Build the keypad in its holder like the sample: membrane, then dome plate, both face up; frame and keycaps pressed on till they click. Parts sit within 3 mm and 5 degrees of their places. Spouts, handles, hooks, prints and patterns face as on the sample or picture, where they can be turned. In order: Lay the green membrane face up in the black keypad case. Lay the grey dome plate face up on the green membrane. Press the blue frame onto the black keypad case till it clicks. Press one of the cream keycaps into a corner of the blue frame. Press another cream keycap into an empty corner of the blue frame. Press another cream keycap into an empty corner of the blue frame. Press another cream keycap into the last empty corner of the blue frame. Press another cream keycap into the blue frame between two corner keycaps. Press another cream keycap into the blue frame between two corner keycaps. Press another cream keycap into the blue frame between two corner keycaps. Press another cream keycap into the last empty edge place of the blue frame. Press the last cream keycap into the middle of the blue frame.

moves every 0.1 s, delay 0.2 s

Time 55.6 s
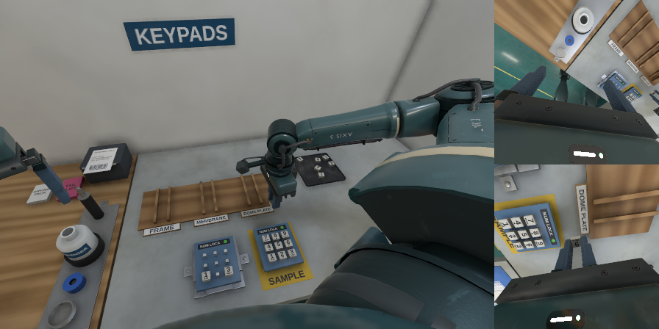C542 R515620340501600500456500590017e587544331 L415570297500600500578500562110e382527231 E461542

R471500471500460500500
R471500472500460500500
R471501472499460500500
R471501471499460500500e462505514
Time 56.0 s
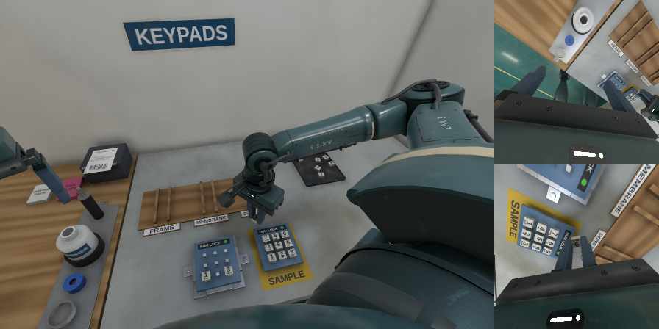C542 R503620328500600501413500550017e575547338 L415570297500600500578500562110e382527231 E461542

R472502472500462500500e460502513
R473502474500464500500
R480504480500472500500
R486504487500481500500
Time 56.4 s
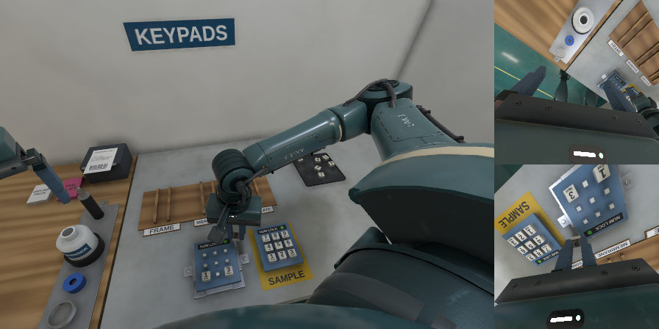C542 R491621316500600500400500495017e559549344 L415570297500600500578500562110e382527231 E461542

R494503494500491500500
R498501498
hold
hold
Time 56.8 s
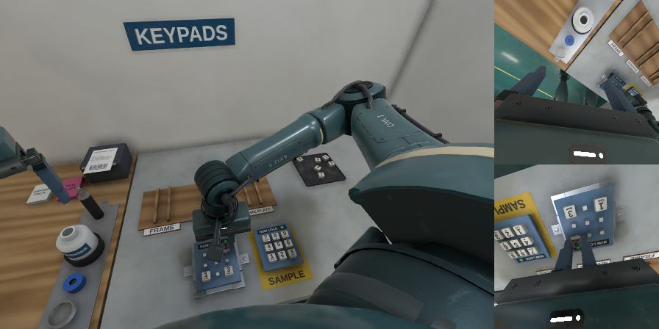C542 R487622313500600500403500477017e553550344 L415570297500600500578500562110e382527231 E461542

R500503500
R500506500
R500507500
R500507500
R500507500
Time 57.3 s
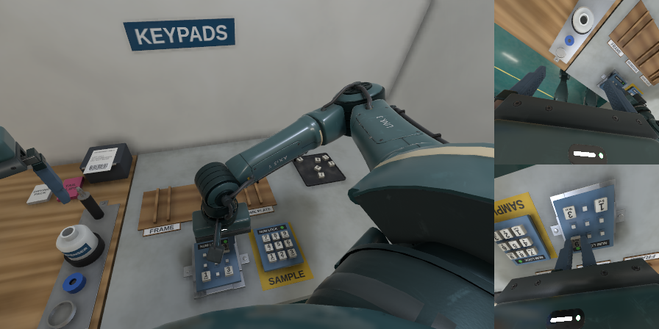C542 R487624313500600500403500478017e553551344 L415570297500600500578500562110e382527231 E461542

R500508500
R500509500
R500512500
R500512500
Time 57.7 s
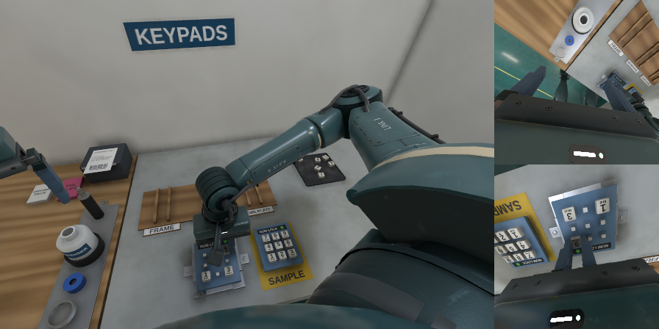C542 R487626313500600500403500478017e552552345 L415570297500600500578500562110e382527231 E461542

R500513500
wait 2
R500507500
R500501500499500500510
R500500500500500500506
